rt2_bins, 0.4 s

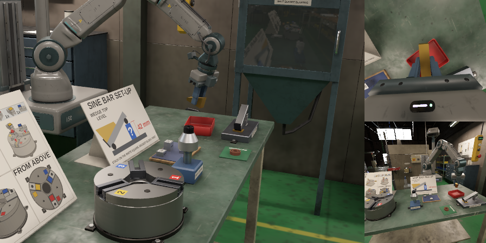R 547 204 114, -25 10 -96, 39 92 -1, 22. Base. Camera 1013 -1319 519, -31 90 -29, 94 33 4

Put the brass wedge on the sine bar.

0 159 125 131 131 135 68 254 128 128 128
